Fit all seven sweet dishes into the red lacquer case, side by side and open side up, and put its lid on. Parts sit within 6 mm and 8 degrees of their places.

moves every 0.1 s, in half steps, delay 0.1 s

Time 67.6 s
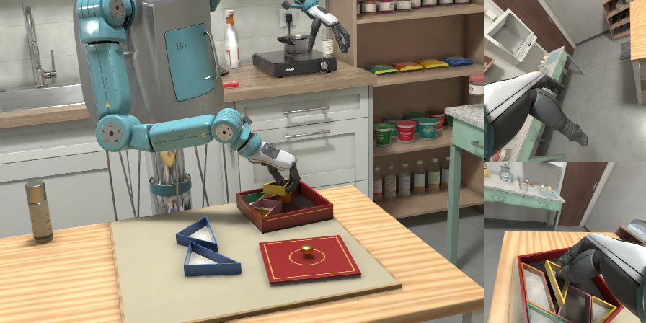C518 R514638627520591535589498455000t515539624i525551626m507551626e412600636 L557576768500600500413500548096t515512623i521394624m504394625e486515831

R498532500
R494534501
R490528502
R490518502
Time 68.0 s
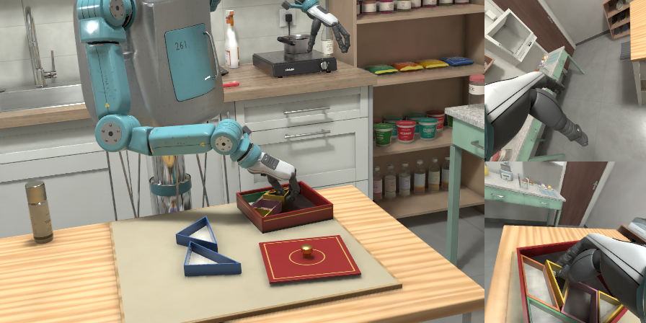C518 R513645627520591535589498455000t515539624i525551626m507551626e411600636 L557576768500600500413500548096t515512623i521394624m504394625e486515831

R494510501
R496506501
R498504500
hold
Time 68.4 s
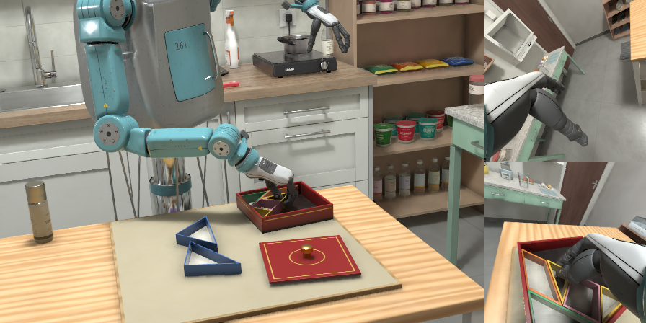C518 R512647627520591535589497455000t515539624i525551626m507551626e410601637 L557576768500600500413500548096t515512623i521394624m504394625e486515831

hold
Rt501514495i498494497m499494497
R500502500t500505499i499498499m499498499
Rt500499500i500501500m500501500
Rt500499500i500501500m500501500
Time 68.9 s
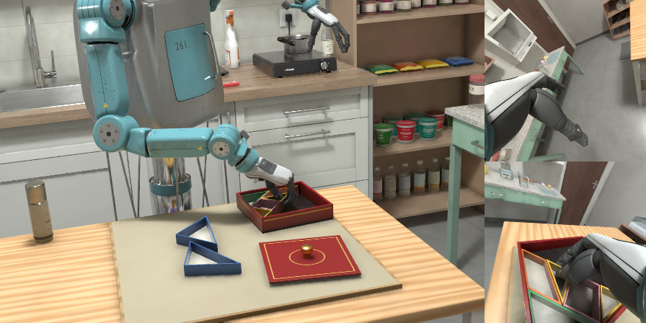C518 R512647627520591535589497455000t515538625i525552626m507552626e410601637 L557576768500600500413500548096t515512623i521394624m504394625e486515831

Rt500498500i500502500m500502500
R500498500t500498500i500502500m500502500
R500488500t500495500i500507500m500507500
R498476498t500491499i500513500m500511499
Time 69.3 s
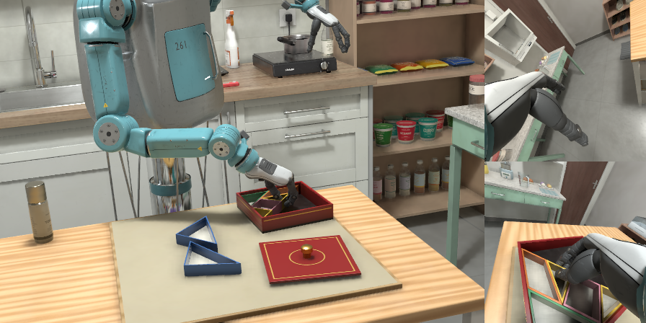C518 R512647627520591535589498455003t515536625i525554626m507554626e410601637 L557576768500600500413500548096t515512623i521394624m504394625e486515831

R491466493498488502500t500494500i499510500
R484462488496470503500t500497500i499505500m499505500
R472470480495452505500
R463482476495442505500
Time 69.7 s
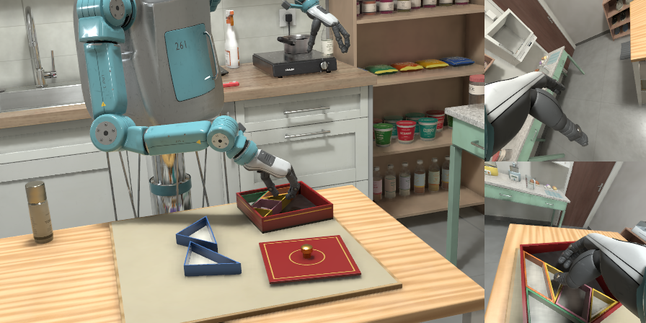C518 R510641626516592535593498464021t515529625i524565626m507564625e409599631 L557576768500600500413500548096t515512623i521394624m504394625e486515831

R459490474493436505500
R460492476492434503500
R460494476492434503500
R460496476492434503500
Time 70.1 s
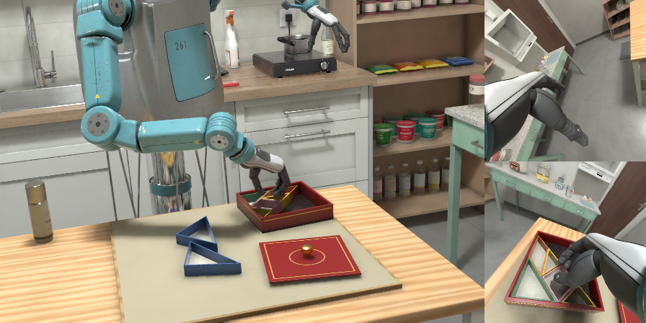C518 R501638621497594533600500508020t515529625i524564626m506564625e409591615 L557576768500600500413500548096t515512623i521394624m504394625e486515831

R460496476490434502500
R458496477490434500500
R458498477491434497500
R458498477491434497500
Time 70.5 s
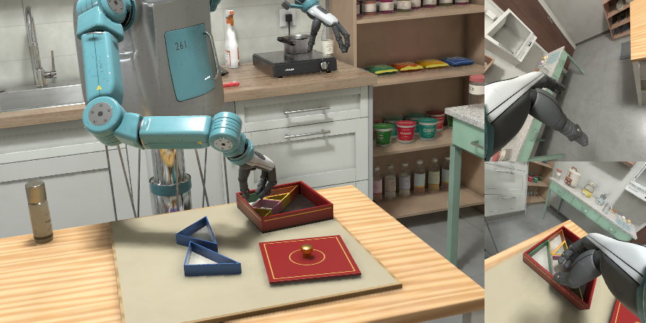C518 R491637615483596521584504554020t515529625i524564626m506564625e412585606 L557576768500600500413500548096t515512623i521394624m504394625e486515831

R458498479491434495500
R456500477491434495500
R456500477491434495500
R454500477493434493500
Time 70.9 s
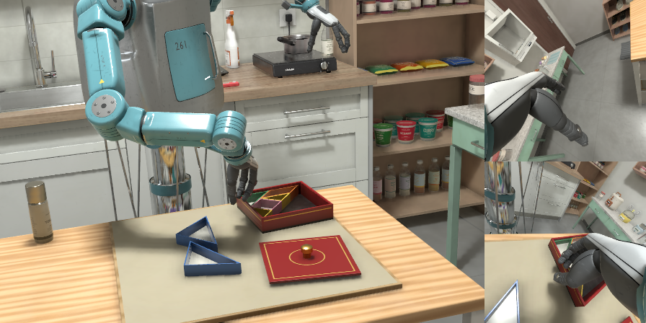C518 R482637610480598505550506587020t515529625i524564626m506564625e415581602 L557576768500600500413500548096t515512623i521394624m504394625e486515831

R454500477495434493500
R454502479495434493500
R456502477495434493500
R453502475496434490500
